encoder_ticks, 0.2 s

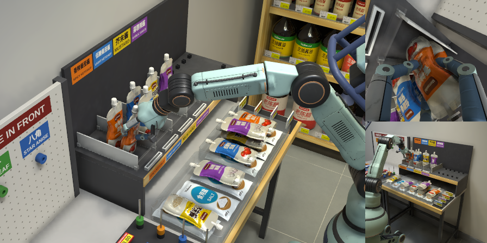R joints -25 24 69 -26 43 33, 666 232 268, 62 3 -79, 79 5 62, 42, tips 0 -25 146, 25 12 147, -30 16 147. Torso joints 118. Base. Camera 8 1260 1214, 34 -72 -60, -89 -46 4
1765,2317,2829,1755,2535,2421,42,0,-25,146,25,12,147,-30,16,147,118,0,0,2048

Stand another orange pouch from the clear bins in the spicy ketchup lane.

1763,2316,2834,1752,2533,2425,51,0,-35,147,30,18,147,-29,17,147,118,0,0,2048
